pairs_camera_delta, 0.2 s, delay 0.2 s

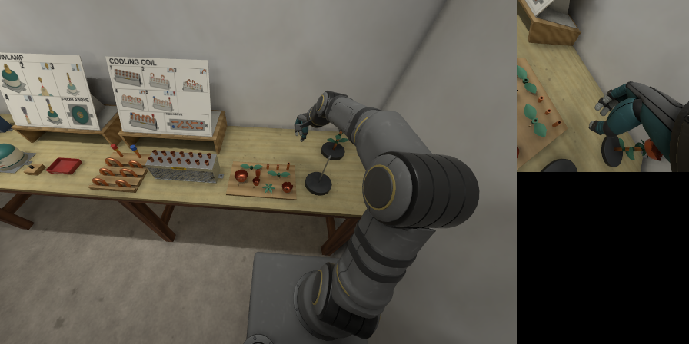R 154 -132 693, 0 62 79, -20 -77 60, 19, tips 13 24 105, 20 55 105, 5 55 105. Camera 687, 0 -61 -79

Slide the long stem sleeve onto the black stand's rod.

position x=-18 y=-6 z=+8 rotation rx=+0.2 ry=-0.5 rz=-0.5 grip=+1 thumb thumb_x=+0 thumb_y=-1 thumb_z=+0 index index_x=+0 index_y=+0 index_z=+0 middle middle_x=+0 middle_y=+1 middle_z=+0
